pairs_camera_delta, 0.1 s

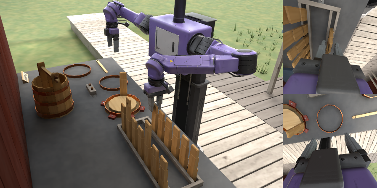R -170 -282 1489, -2 85 52, -43 -48 76, 94. L 61 59 1124, -1 85 52, 90 -22 38, 30. Base. Camera 1595, 1 -85 -52

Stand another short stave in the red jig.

R: position x=+0 y=+0 z=+0 | L: position x=+0 y=+0 z=+0 rotation rx=+0.0 ry=-0.1 rz=+0.0 grip=-30 | base forward=+0 left=+0 turn_left=+0.0
